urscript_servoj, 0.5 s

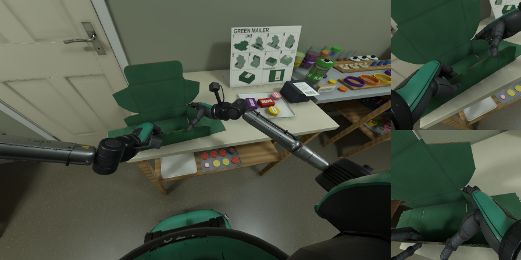R joints 30 44 -36 110 58 -46 70, 512 -58 60, -5 83 -55, 96 -11 -26, 96, tips 15 -36 106, 21 129 108, 4 130 109, -12 131 104, -31 124 84. L joints -64 137 41 134 9 -52 132, 431 56 48, 16 -33 -93, -98 6 -19, 0, tips 16 -46 122, 21 -60 124, 4 -56 124, -12 -54 120, -27 -55 108. Torso joints 233. Base. Head -11 45. Camera 137 -16 476, 59 -14 -79, -19 -98 3
servoj([0.5184, 0.7692, -0.6334, 1.9189, 1.0092, -0.7962, 1.2137]) # right
rq_move(0) # right
set_thumb([0.015, -0.036, 0.106]) # right
set_index([0.021, 0.129, 0.108]) # right
set_middle([0.004, 0.130, 0.109]) # right
set_ring([-0.012, 0.131, 0.104]) # right
set_little([-0.031, 0.124, 0.084]) # right
servoj([-1.1115, 2.3951, 0.7188, 2.3337, 0.1636, -0.9150, 2.3052]) # left
rq_move(255) # left
set_thumb([0.016, -0.046, 0.122]) # left
set_index([0.021, -0.060, 0.124]) # left
set_middle([0.004, -0.056, 0.124]) # left
set_ring([-0.012, -0.054, 0.120]) # left
set_little([-0.027, -0.055, 0.108]) # left
set_torso([0.233])
set_base([0.000, 0.000, 0.0000])
set_head([-0.1931, 0.7833])

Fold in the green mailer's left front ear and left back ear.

servoj([0.5099, 0.7710, -0.6282, 1.9273, 0.9886, -0.7941, 1.2372]) # right
set_thumb([0.014, -0.036, 0.106]) # right
set_index([0.021, 0.130, 0.107]) # right
set_middle([0.005, 0.129, 0.109]) # right
set_little([-0.030, 0.125, 0.084]) # right
servoj([-1.1299, 2.3952, 0.7165, 2.3257, 0.1313, -0.9137, 2.3117]) # left
set_thumb([0.018, -0.072, 0.109]) # left
set_index([0.020, -0.044, 0.118]) # left
set_middle([0.005, -0.045, 0.119]) # left
set_ring([-0.012, -0.052, 0.119]) # left
set_base([0.000, 0.000, -0.0001])
